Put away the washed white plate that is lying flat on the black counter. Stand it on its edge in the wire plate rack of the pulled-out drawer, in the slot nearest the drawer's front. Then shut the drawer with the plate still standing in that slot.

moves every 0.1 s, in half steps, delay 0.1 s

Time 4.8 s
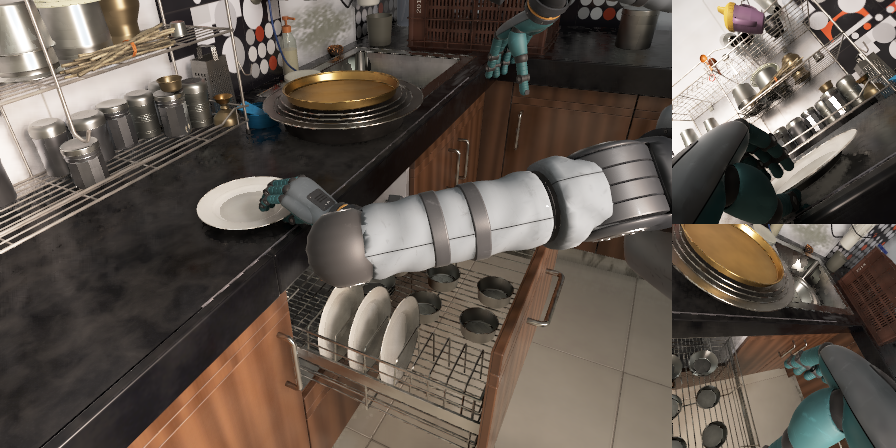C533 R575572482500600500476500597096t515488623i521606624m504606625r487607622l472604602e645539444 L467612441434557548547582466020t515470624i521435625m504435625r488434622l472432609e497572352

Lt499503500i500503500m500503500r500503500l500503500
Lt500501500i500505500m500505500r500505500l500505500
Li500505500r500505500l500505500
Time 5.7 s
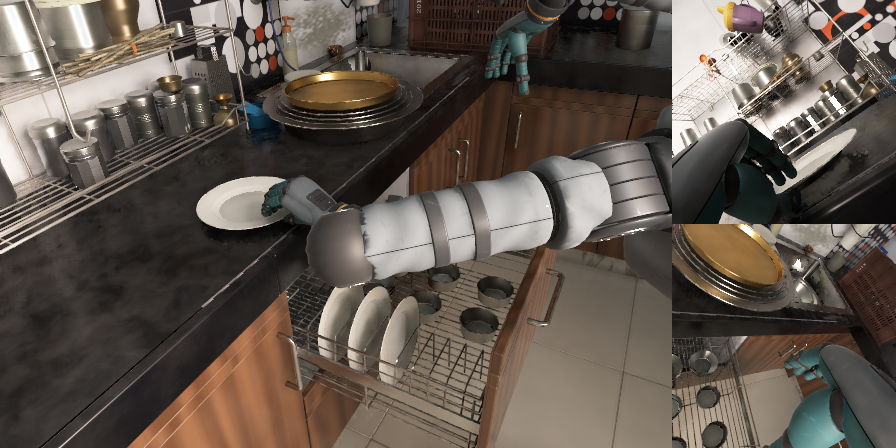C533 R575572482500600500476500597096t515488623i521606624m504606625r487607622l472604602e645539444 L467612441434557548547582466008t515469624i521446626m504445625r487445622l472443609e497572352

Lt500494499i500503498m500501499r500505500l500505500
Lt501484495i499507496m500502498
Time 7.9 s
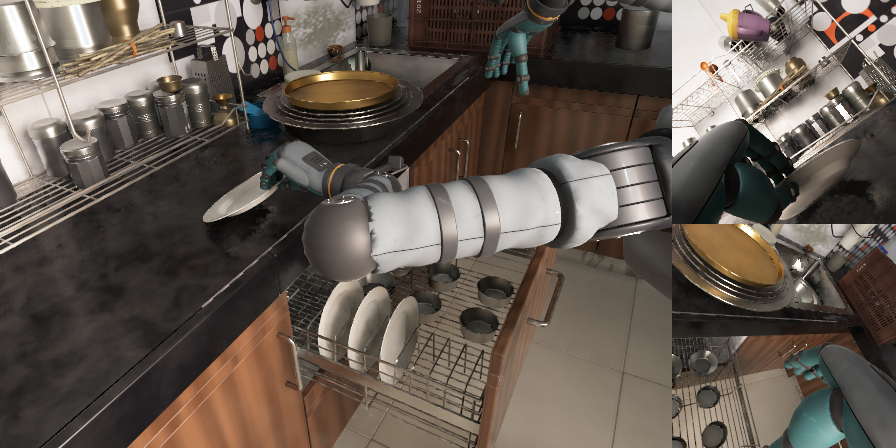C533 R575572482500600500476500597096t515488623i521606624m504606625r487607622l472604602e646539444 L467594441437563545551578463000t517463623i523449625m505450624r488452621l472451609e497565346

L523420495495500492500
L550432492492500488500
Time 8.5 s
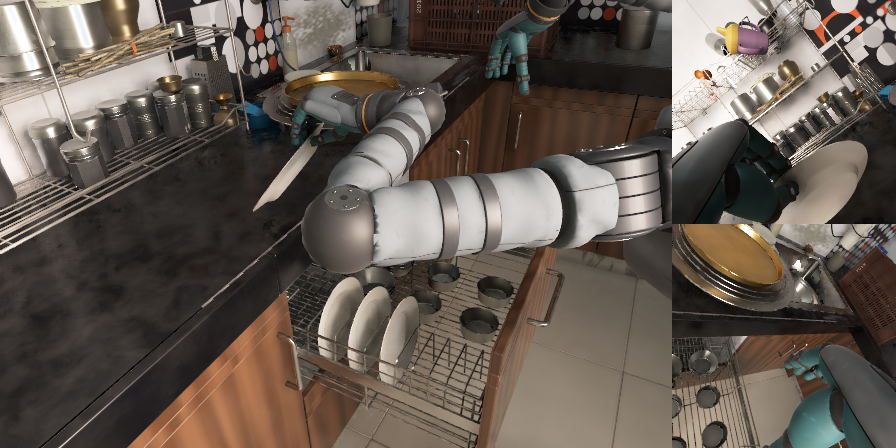C533 R575572482500600500476500597096t515488623i521606624m504606625r487607622l472604602e646539444 L486576438449577538562564454000t517462623i521448625m505450624r488452621l472451609e497562346

L600490488483500478500i498516492e494512587
L584502494484502479500e500504581
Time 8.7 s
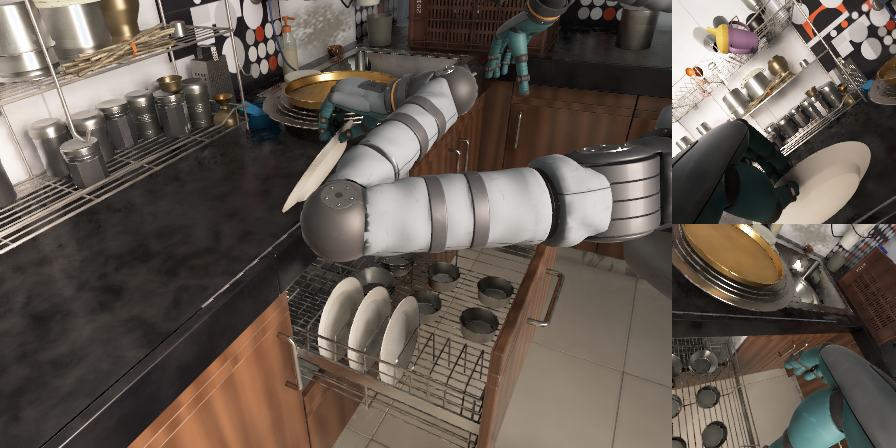C533 R575572482500600500476500597096t515488623i521606624m504606625r487607622l472604602e646539444 L498574436455583533567556451000t517462623i521449625m505450624r488452621l472451609e496565353

L567512500485500481500
L557520504485500481500t498479491i496514493r500504498e506490561
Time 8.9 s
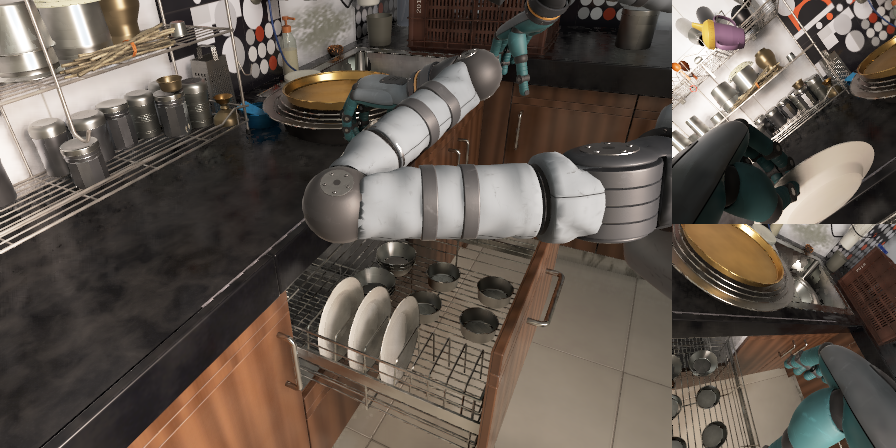C533 R575572482500600500476500597096t515488623i521606624m504606625r487607622l472604602e646539444 L506575436462588528570548447000t517463623i524449625m505450624r488451622l472451609e496565362

Re497496499 L558534508483502478500e506478546
Re497500499 L558550513481502474500e509484544
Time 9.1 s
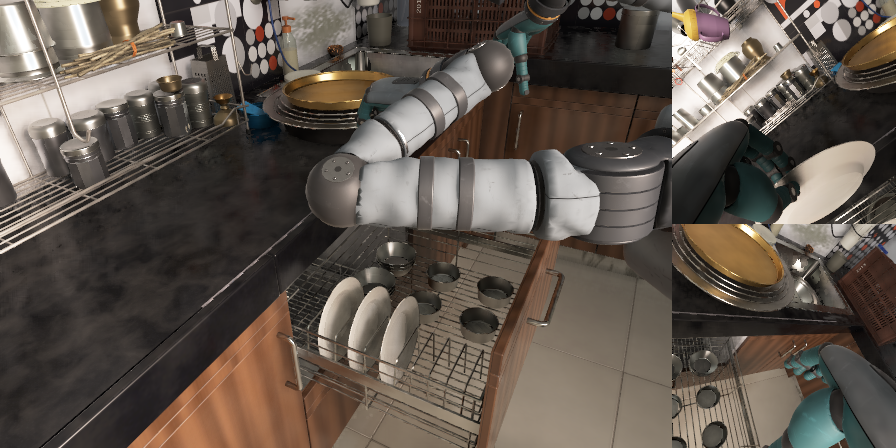C533 R575572482500600500476500597096t515488623i521606624m504606625r487607622l472604602e646539444 L512578436469592523573539444000t518463623i525449625m505450624r487451622l472451609e497564369

L554560518480500472500e511494543
L548566519479500471500i495513494r501506497e509504537
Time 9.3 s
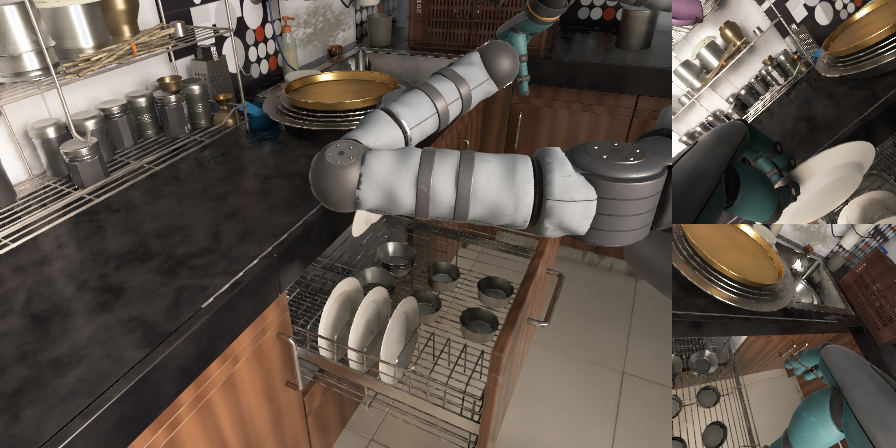C533 R575572482500600500476500597096t515488623i521606624m504606625r487607622l472604602e646539444 L519585438479596516576526441000t517463623i525450625m505450624r487451622l472451609e498562373

L547574517479502471500e509514532
L549578514480502472500e511520531
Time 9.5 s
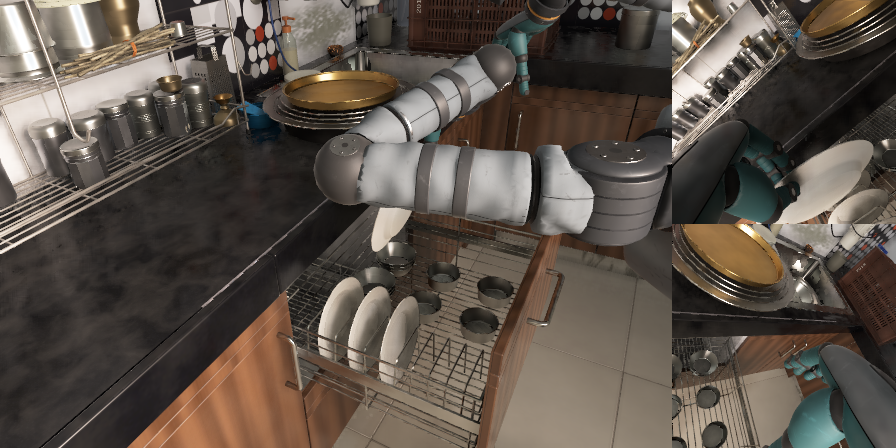C533 R575572482500600500476500597096t515488623i521606624m504606625r487607622l472604602e646539444 L524593440490599507579513439000t517463623i525449625m505450624r487451622l472451609e499562377

L550582504482502476500
L551586491483502478500i495514493
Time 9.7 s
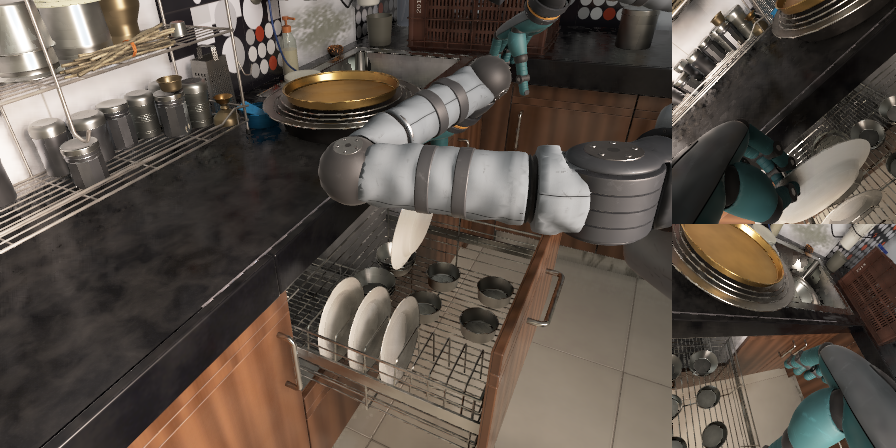C533 R575572482500600500476500597096t515488623i521606624m504606625r487607622l472604602e646539444 L530602441500600500579500438000t517463623i525449625m505450624r487452622l472451609e500564381

L548588474486502483500
L544584462492502488500
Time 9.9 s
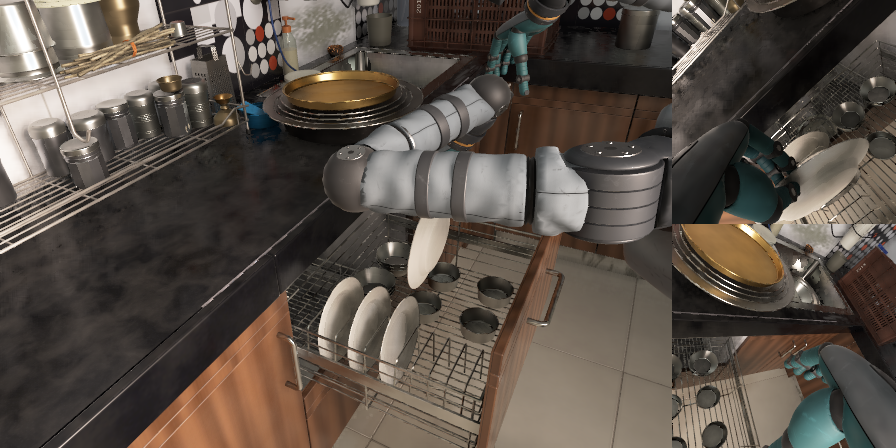C533 R575572482500600500476500597096t515488623i521606624m504606625r487607622l472604602e646539444 L536612439508599493578489438000t518464623i526450625m505451624r487452621l472451609e501568383

L541580450496500493500t498476490i493511495
L539578442497500495500
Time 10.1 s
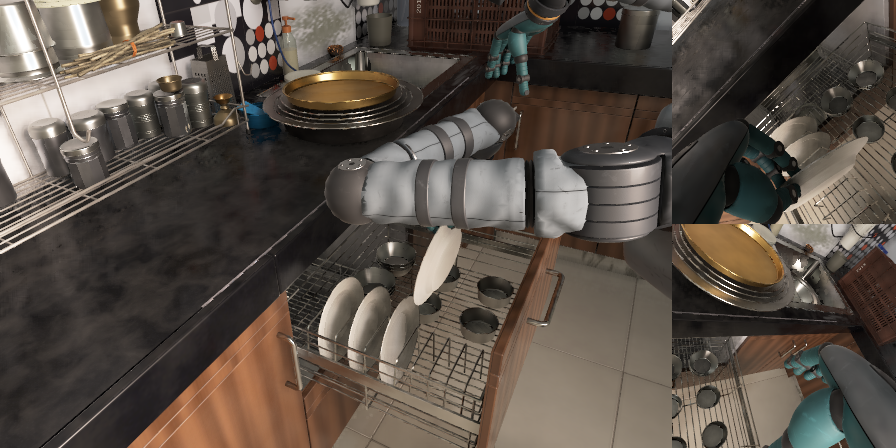C533 R575572482500600500476500597096t515488623i521606624m504606625r487607622l472604602e646539444 L541622434512599491577485438000t517465623i527452624m505451624r487452621l472451609e501572382

L538574440i494512494m500504497r502506497
L534566445499500498500t498478491i496517492r502504498
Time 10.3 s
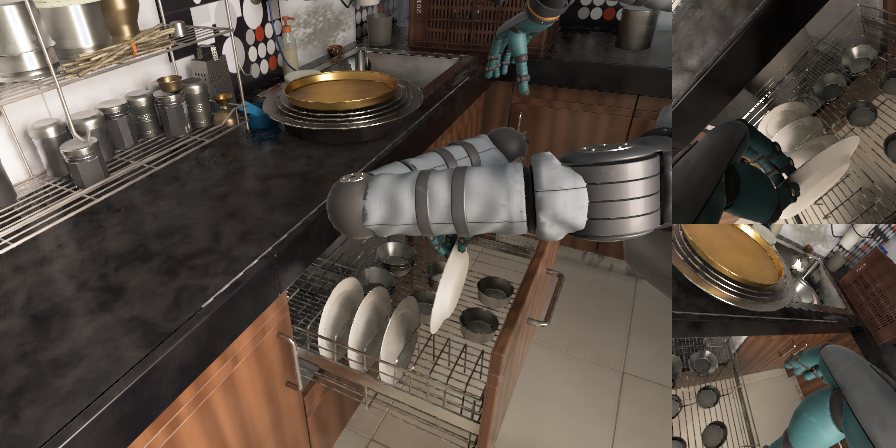C533 R575572482500600500476500597096t515488623i521606624m504606625r487607622l472604602e646539444 L545631428513599490577483438000t517463623i522449625m505451624r487454621l472451609e501577381

L526550459e506524498
L518534472e503514501
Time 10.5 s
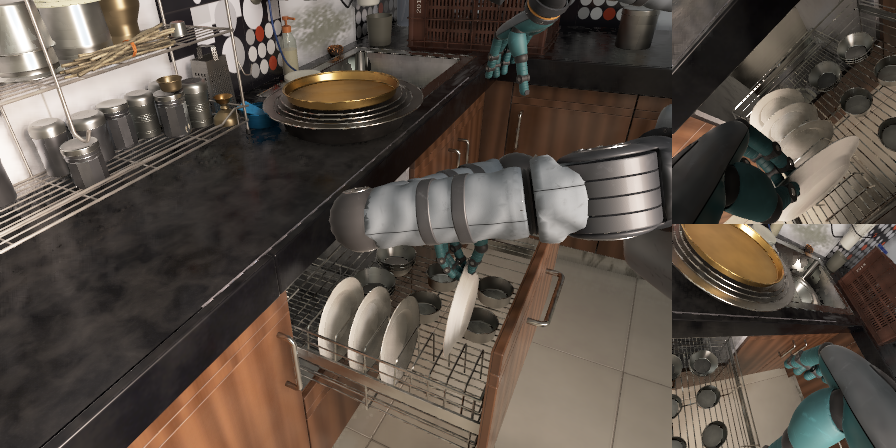C533 R575572482500600500476500597096t515488623i521606624m504606625r487607622l472604602e646539444 L548638422514598489577482438000t517463623i523449625m505451623r488454621l472451609e502581380

L511516484r500502499
hold
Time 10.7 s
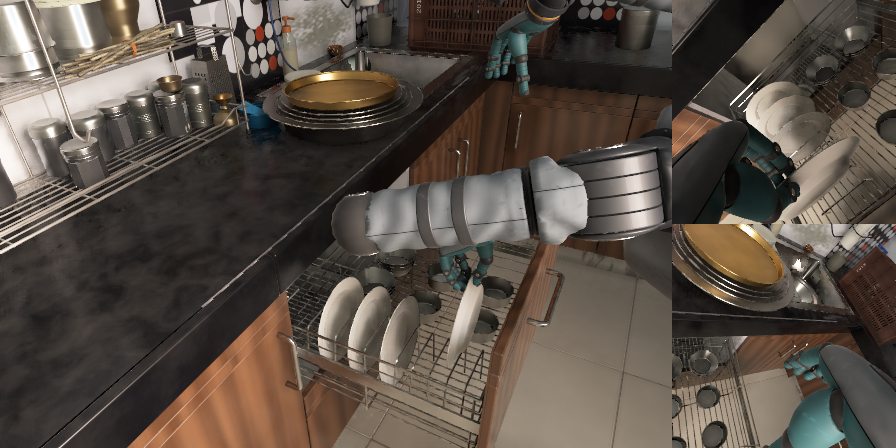C533 R575572482500600500476500597096t515488623i521606624m504606625r487607622l472604602e646539443 L549641420514598489577483438000t517463623i523449625m505451623r488454621l472451609e502583380

L502498499499500498500
hold
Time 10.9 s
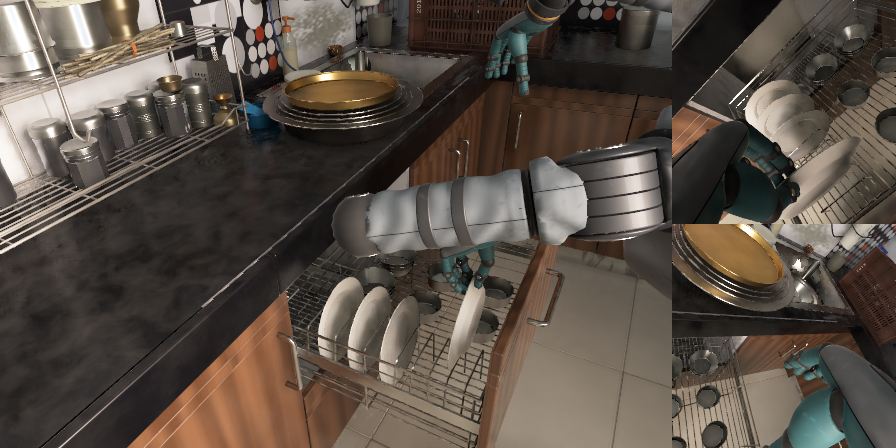C533 R575572482500600500476500597096t515488623i521606624m504606625r487607622l472604602e646539443 L550641419514598489577482438000t517463623i523449625m505451623r488453621l472451609e502583380

hold
hold
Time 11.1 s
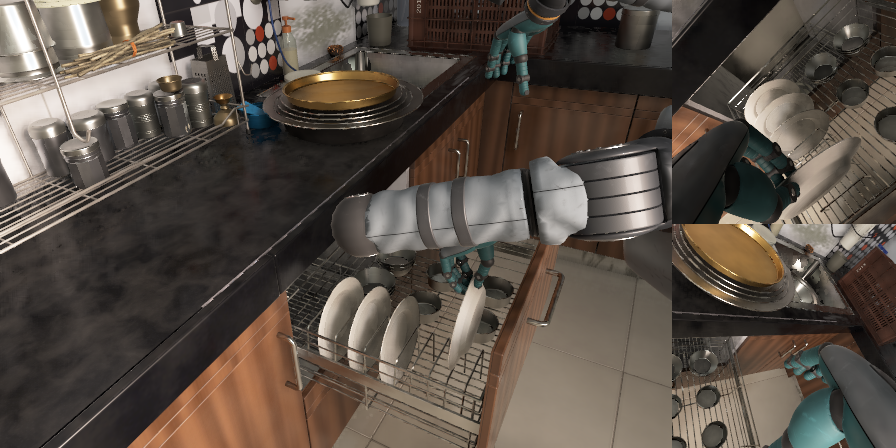C533 R575572482500600500476500597096t515488623i521606624m504606625r487607622l472604602e645539443 L550641419515598489577482438000t517463623i523449625m505451623r488453621l472451609e502583379

hold
hold
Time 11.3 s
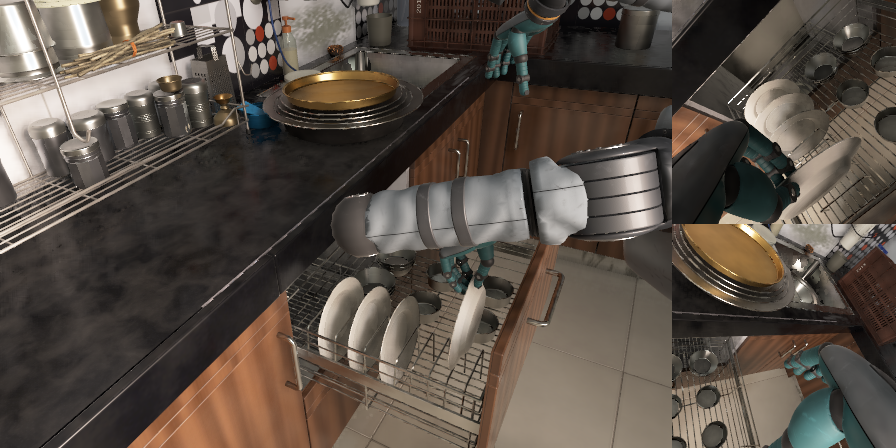C533 R575572482500600500476500597096t515488623i521606624m504606625r487607622l472604602e645539443 L550641419515598489577482438000t517463623i523449625m505451623r488453621l472451609e502583379

hold
hold
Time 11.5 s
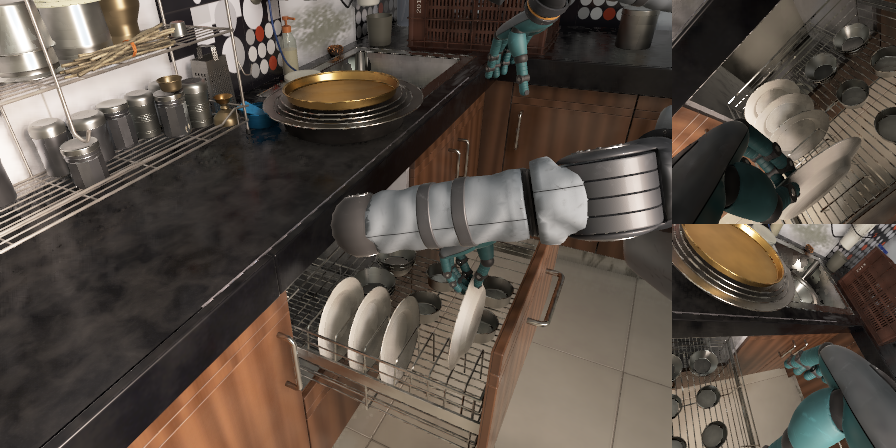C533 R575572482500600500476500597096t515488623i521606624m504606625r487607622l472604602e646539443 L549641420515598489577482438000t517463623i523449625m505451623r488453621l472451609e502583379

L508514497498500501500
L514530496i497517491r501504498
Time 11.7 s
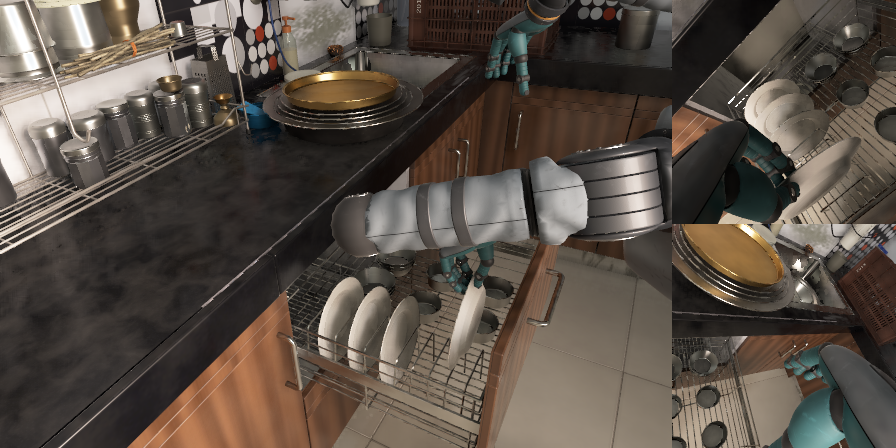C533 R575572482500600500476500597096t515488623i521606624m504606625r487607622l472604602e646539443 L550641420515598489577482439000t517463623i523449625m505451623r488453621l472451609e502583379

L513544494
L507554496
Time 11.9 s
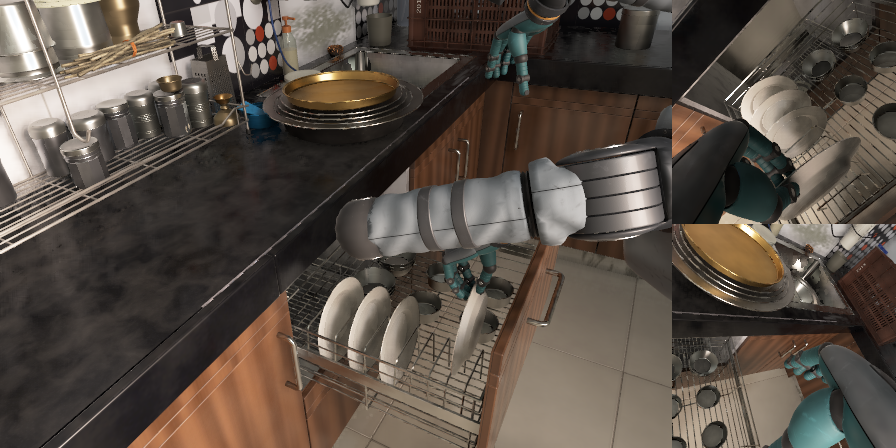C533 R575572482500600500476500597096t515488623i521606624m504606625r487607622l472604602e646539443 L551646419514598488577481439000t516463623i521449625m505451623r488453621l472451609e503585380

L503558498498500497500
L503558498497498495500i500518491m500504498r501502499
